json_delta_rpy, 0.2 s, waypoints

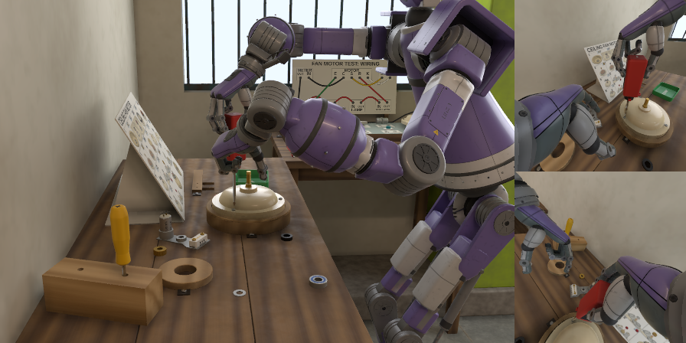R 537 122 247, -3 6 -100, 93 38 0, 36, tips 16 13 124, 27 62 125, 8 66 125, -10 43 55. L 518 255 187, -24 -44 -87, -87 48 0, 47, tips 16 -4 124, 15 -89 126, 6 -43 74, -10 -40 66. Base. Camera 574 1307 509, -8 -95 -29, -100 8 1

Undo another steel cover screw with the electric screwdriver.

{"right": {"position": {"x": -0.3, "y": -1.4, "z": -2.0}, "grip": 0.22, "thumb": {"thumb_x": 3.6, "thumb_y": 44.1, "thumb_z": -14.1}, "index": {"index_x": -5.9, "index_y": -20.8, "index_z": -8.4}, "middle": {"middle_x": -2.0, "middle_y": -18.2, "middle_z": -8.4}, "ring": {"ring_x": 0.0, "ring_y": 0.0, "ring_z": 0.1}}, "left": {"position": {"x": -0.2, "y": 0.0, "z": 0.0}, "thumb": {"thumb_x": 0.0, "thumb_y": -0.1, "thumb_z": 0.0}, "index": {"index_x": 0.0, "index_y": -0.2, "index_z": 0.0}, "middle": {"middle_x": 0.0, "middle_y": 0.0, "middle_z": 0.1}, "ring": {"ring_x": 0.0, "ring_y": -0.1, "ring_z": -0.4}}, "base": {"forward": 0.1, "left": 0.1, "turn_left": 0.0}}
